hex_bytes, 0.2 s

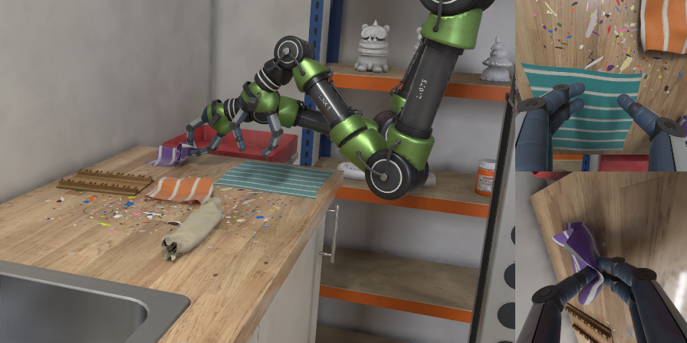R -151 379 1559, -57 80 17, 77 59 -24, 0, tips 0 -13 145, 12 2 146, -12 1 147. L 8 318 1361, -5 100 1, -95 -5 29, 42, tips 0 30 146, 12 -29 147, -12 -29 147. Base. Camera 1330, 1 27 96, 100 -5 0

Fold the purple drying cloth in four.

80285B7FD800800800FFF800800800800800800800800800800800800800800800AA7800800800800800800800800800800800800
